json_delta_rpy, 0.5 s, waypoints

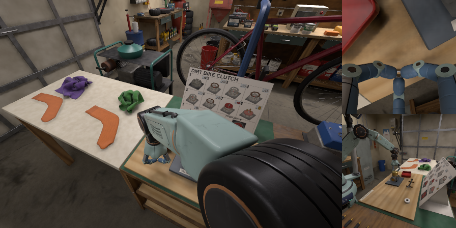R 241 495 53, 1 0 -100, -76 -65 -1, 8, tips 0 -12 131, 10 5 132, -10 6 131. Base. Camera 41 262 615, 57 45 -69, 62 -78 0

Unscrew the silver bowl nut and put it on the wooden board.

{"arm": {"position": {"x": -4.8, "y": 6.1, "z": -42.6}, "rotation": {"roll": 0.3, "pitch": 0.0, "yaw": 0.0}, "grip": 0.00, "thumb": {"thumb_x": 0.0, "thumb_y": 3.3, "thumb_z": -2.1}, "index": {"index_x": -4.0, "index_y": -2.0, "index_z": -3.0}, "middle": {"middle_x": 3.0, "middle_y": -3.0, "middle_z": -3.0}}}
